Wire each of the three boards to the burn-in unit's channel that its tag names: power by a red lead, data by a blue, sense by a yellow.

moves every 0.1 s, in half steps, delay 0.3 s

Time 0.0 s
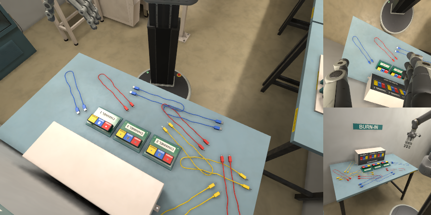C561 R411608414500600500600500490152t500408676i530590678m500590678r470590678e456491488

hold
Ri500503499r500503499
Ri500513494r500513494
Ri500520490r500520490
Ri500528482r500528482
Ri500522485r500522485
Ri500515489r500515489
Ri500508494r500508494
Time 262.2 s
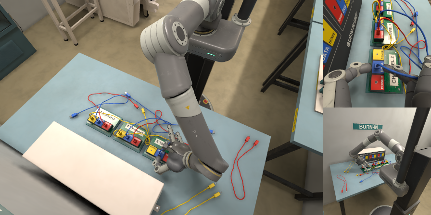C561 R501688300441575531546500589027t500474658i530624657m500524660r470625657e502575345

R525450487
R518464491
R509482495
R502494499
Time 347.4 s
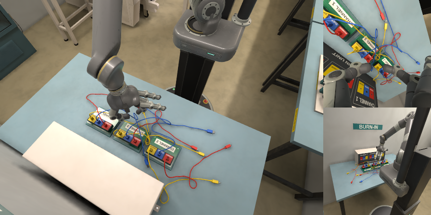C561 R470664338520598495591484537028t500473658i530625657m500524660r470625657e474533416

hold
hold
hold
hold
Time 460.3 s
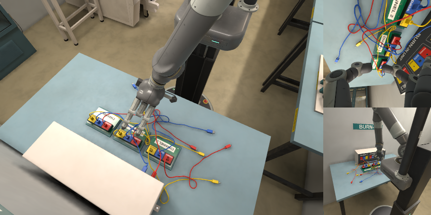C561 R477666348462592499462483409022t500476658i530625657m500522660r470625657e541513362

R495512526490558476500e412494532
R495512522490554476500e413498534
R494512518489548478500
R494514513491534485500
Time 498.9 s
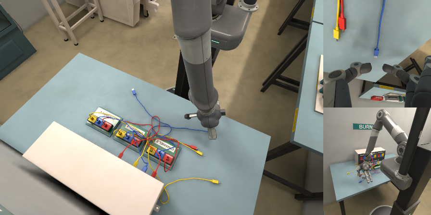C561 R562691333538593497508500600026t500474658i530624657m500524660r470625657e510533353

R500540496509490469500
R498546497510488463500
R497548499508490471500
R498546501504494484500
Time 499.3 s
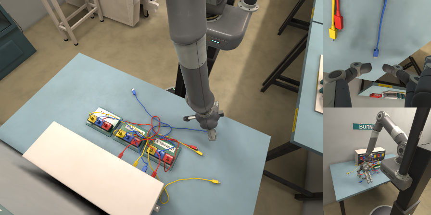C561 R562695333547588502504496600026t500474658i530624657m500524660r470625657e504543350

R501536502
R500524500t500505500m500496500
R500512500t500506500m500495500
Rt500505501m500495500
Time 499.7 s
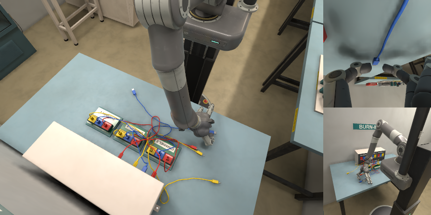C561 R563705333562578510496491600026t500474658i530624657m500524660r470625657e499558347

Rm500495500
Rt500502501m500495500
Rt500502501m500495500
Rt500498500m500499499
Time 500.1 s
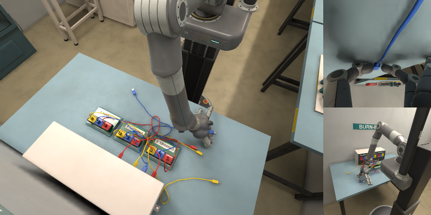C561 R563707333562578509496491600016t500480657i530626656m500519660r470625657e499558347

Rt500499500i500495504m500497498r500497503
Rt500500499i500493506m500496497r500493506
Rt500502500i500493506m500495498r500493506
Ri500493506r500492506
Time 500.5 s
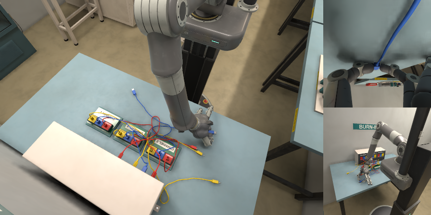C561 R563707333562578509497491600014t500480657i530626656m500517660r470625657e499558347

R500498500i500493506r500492506
R500492500i500493506r500492506
R502486499t500503499i500492506r500492505
R500482500i500492506m500496499r500494504
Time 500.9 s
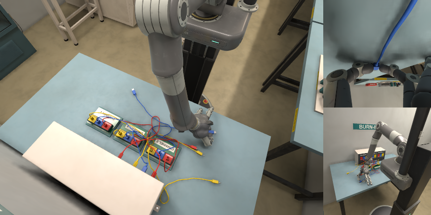C561 R562707333561578510496490599012t500479657i530623658m500515659r470615665e500558346

R500484500i500492506m500497499
R499486498i500492505m500498500r500497501
Rt500502499i500492505r500500499
Ri500496502m500498499r500502499
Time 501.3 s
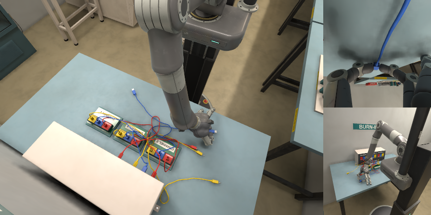C561 R562704333561578509497491600012t500479657i530615664m500515660r470608670e499555348

Ri500500501r500504498
hold
R500498500t500503499i500502499m500496498r500502499
R500484500t500505498i500499500m500493496r500499500
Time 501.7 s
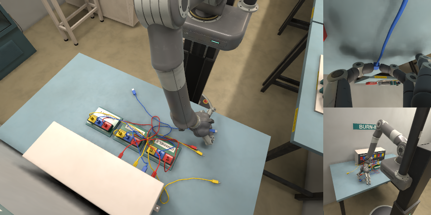C561 R562703333562578509496491600013t500480657i530608669m500515660r470608670e499554348

R498468501t500507497i500498501m500490495r500497502
R490450503501504502500i500494504r500495503
R479438504504512502500i500492505m500490495r500492504
R464434506505524504500t500507497m500489495
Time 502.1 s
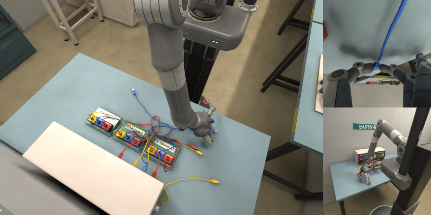C561 R562700333562578509496491600012t500480657i530609669m500515660r470609669e500550349

R454438509506534506500t500509495m500486493r500494503
R448444511507540508500t500510495i500497501m500484492r500494503e470436563
R444448508507542508500t500512494i500497501m500482491e472440566
R441450508504540507500t500513493i500497501m500481489r500496502e479442566
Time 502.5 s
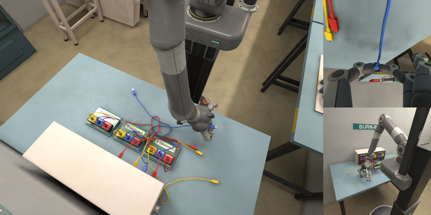C561 R556687334560580503510489599010t500481657i530601674m500514660r470601673e498535358

R438450510501536506500t500514492i500496502m500479488e487442567
R438448510500536504500m500479487
R435448509499536505500i500497501
R435450509498534508500r500499500
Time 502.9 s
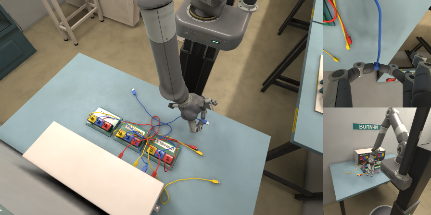C561 R542674336552584486545487589010t500481657i530598675m500514660r470596676e493521373

R435450509498534508500
R435454504497536507500
R430458500496536505500
R428464497496536505500
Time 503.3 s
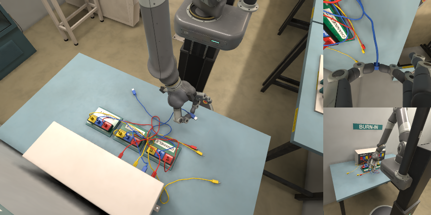C561 R529664337543586473565491575010t500481657i530594676m500514660r470595676e495509389

R427470491496536505500
R423478486495536503500
R420484481495536503500
R420492476495534503500
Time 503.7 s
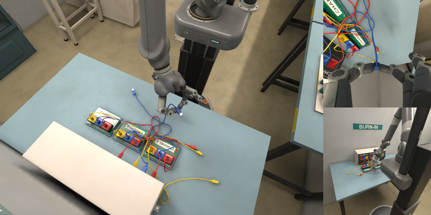C561 R513655337530587460584496554009t500481657i530594676m500514660r470594676e497502401

R421500471494532501500e470516516
R421504466496530500500e464522510
R418506465496530500500e468522501
R418506465495530499500e474520492
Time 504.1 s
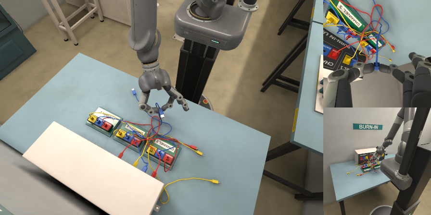C561 R495652332517585451595499530010t500481657i530594676m500514660r470594676e493503405

R420506464493530500500e480520486
R423508465494532501500
R425510466495536499500t500514491m500479488
R431512463495538499500
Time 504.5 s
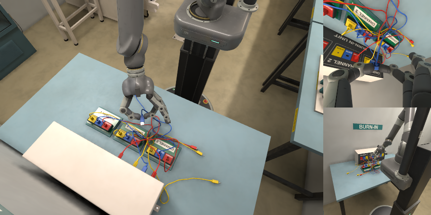C561 R477654324505583445600498507010t500481657i530594676m500514660r470594676e487509404

R438514463495536499500
R449518463496528498500
R460522466497518499500
R474520473498510501500
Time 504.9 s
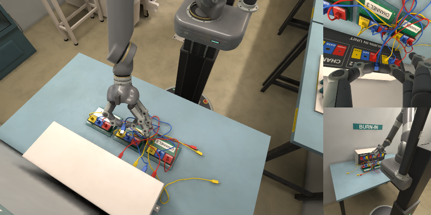C561 R459657315490581442597496477009t500481657i530594676m500514660r470594676e486513395

R489516481
R498508489t500513492m500481490
Rt500510494i500498501m500487494r500498501
Rt500507496i500497501m500492497r500497501
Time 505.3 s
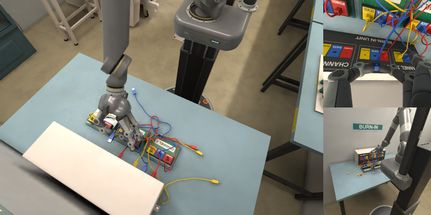C561 R453661309485580442595495468009t500481657i530594676m500514660r470594676e485518388

Ri500498501r500498501
Ri500500501r500500501
Ri500501500r500501500
hold
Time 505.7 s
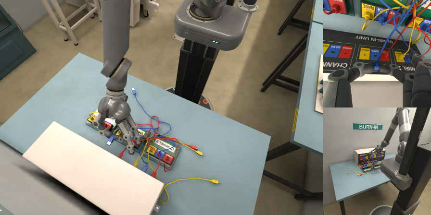C561 R453662308485580442595495468010t500481657i530593677m500515660r470593677e485518387

hold
R500516500
R499532498502500499500
R497544495503500498500
R496548493504500500500
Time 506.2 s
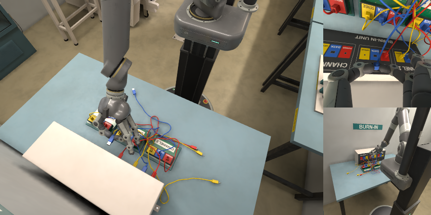C561 R453663308485580442595495468010t500481657i530593677m500515660r470593677e485519386

R496546493
R497538490502498499500i500501499m500489495r500501499
R494526487m500490496
R493514485
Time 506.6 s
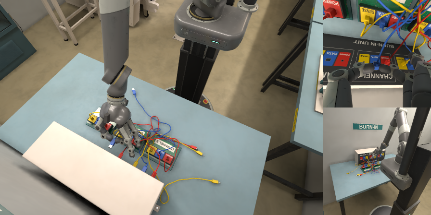C561 R452672307486582444595495469010t500481657i530593677m500515660r470593677e482526380

R493504485
R497500488
R496498493
R497500495
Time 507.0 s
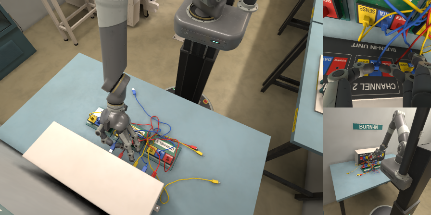C561 R451677304487582444595495469011t500481657i530594676m500515661r470594676e480531378

R498500497
Rt500508495m500488494
Rt500509494m500486493
Rt500511493m500483491
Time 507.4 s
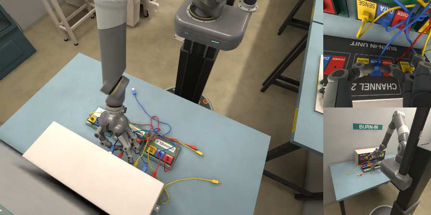C561 R450677303486582444595495469010t500481657i530594676m500515661r470594676e480531378

R498500497t500513492m500480489
R498500492t500514491m500478488
R495500489m500479488
R495500489
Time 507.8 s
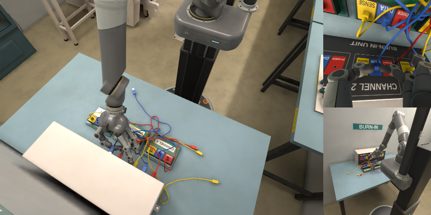C561 R450677303486582444595495469010t500481657i530594676m500515660r470594676e480531378

R498500492
hold
hold
R499500491500496500500
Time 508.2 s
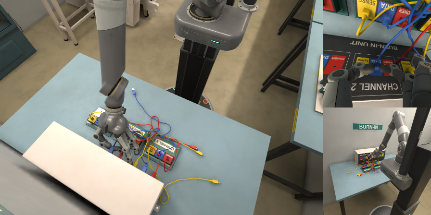C561 R450677302486582445595495469009t500482657i530594676m500514660r470594676e479531378

R497500490500492500500
R497500490500492500500
R499500491
hold
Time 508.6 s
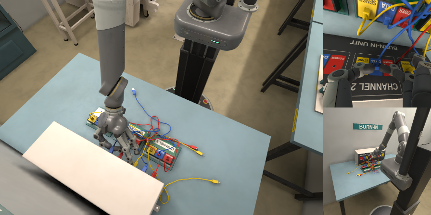C561 R449677302488582444596495472009t500482656i530594676m500514660r470594676e478532380

hold
R500500496
R500500500t500510494m500484492
R501500502t500504498m500494498
Rt500499500m500500501
